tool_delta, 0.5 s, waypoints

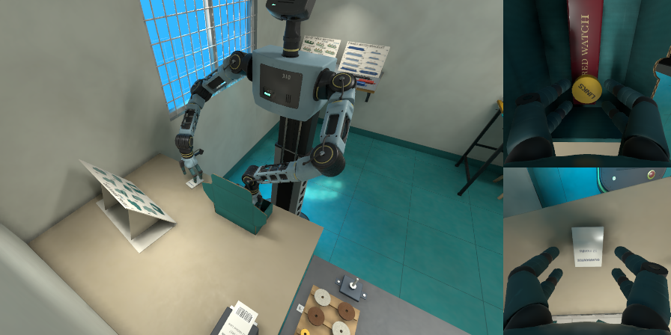R -318 850 895, 0 100 0, 73 0 -68, 76, tips 19 -47 131, 19 46 131, -19 46 131, -19 -46 131. L -1 857 663, -1 100 0, 55 1 84, 46, tips 19 31 131, 19 -31 131, -19 -31 131, -19 31 131. Base. Camera 1711, 0 67 75, 100 0 0

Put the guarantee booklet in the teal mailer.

R502503549500500499494t500504500i500498499m500498499r500502499 L500500454500500500501t500500500i500499500m500499500 B500500500
